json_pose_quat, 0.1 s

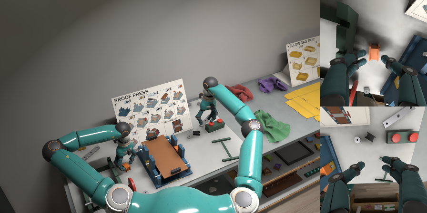R 630 -148 154, 0 0 -100, 48 -88 0, 40, tips 0 -29 145, 12 27 146, -12 28 147. L 406 256 51, -1 0 -100, 68 -73 -1, 33, tips 0 26 145, 12 -25 146, -12 -24 147. Base. Camera -531 54 1177, 78 3 -63, 3 -100 0
{"right": {"position": [0.630, -0.148, 0.154], "rotation": [0.000, 0.969, 0.247, 0.002], "gripper": 0.040, "thumb": [0.000, -0.029, 0.145], "index": [0.012, 0.027, 0.146], "middle": [-0.012, 0.028, 0.147]}, "left": {"position": [0.406, 0.256, 0.051], "rotation": [0.003, -0.931, -0.366, 0.005], "gripper": 0.033, "thumb": [0.000, 0.026, 0.145], "index": [0.012, -0.025, 0.146], "middle": [-0.012, -0.024, 0.147]}, "base": [0.000, 0.000, 0.000]}

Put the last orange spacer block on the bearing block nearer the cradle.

{"right": {"index": [0.012, 0.028, 0.146], "middle": [-0.012, 0.028, 0.146]}, "left": {"position": [0.406, 0.256, 0.040], "rotation": [0.003, -0.930, -0.367, 0.004], "gripper": 0.007, "thumb": [0.000, 0.015, 0.145], "index": [0.012, -0.014, 0.146], "middle": [-0.012, -0.017, 0.147]}}
